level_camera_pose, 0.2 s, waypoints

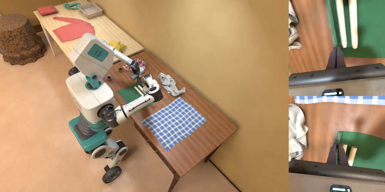R 120 1298 1094, 22 96 16, -78 27 -57, 6. L 7 1297 1247, 22 96 16, -78 27 -56, 2. Base. Camera 2118, 3 77 64, 100 -3 0
R530825523522596516422527443006 L502824562522596516422527444002 B500500500

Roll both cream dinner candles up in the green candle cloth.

R527823522530593522425537445006 L500823560529593522424537446003
